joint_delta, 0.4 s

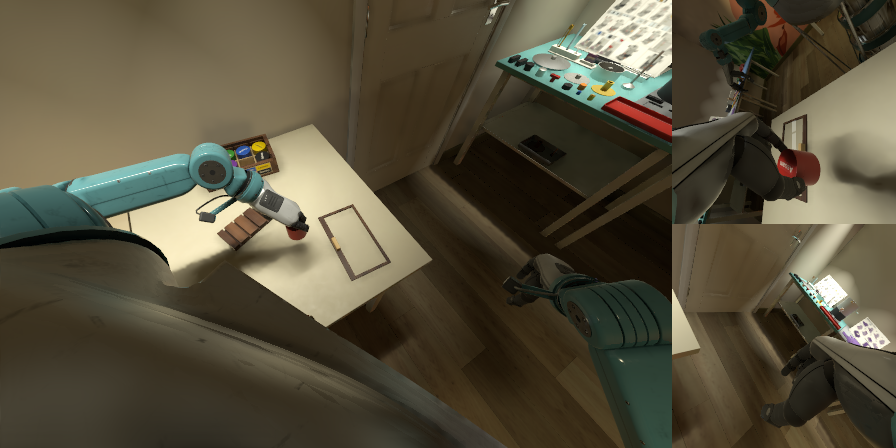R joints 23 33 -33 126 11 -92 48, 445 -199 142, 1 0 -100, 99 -10 1, 33, tips 16 14 124, 15 79 125, 6 44 74. L joints -21 64 6 130 79 -53 -62, 332 286 135, 30 4 -95, -15 99 0, 27, tips 15 -18 124, 15 -76 125, 7 -44 67. Torso joints 328. Base. Head 31 57. Camera 120 36 620, 46 28 -84, 52 -85 0

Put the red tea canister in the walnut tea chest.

R501500500501500498500499t500500500i500500500m500500500 L435472627474458504611485t501487498i501513498m500500497 B500500500
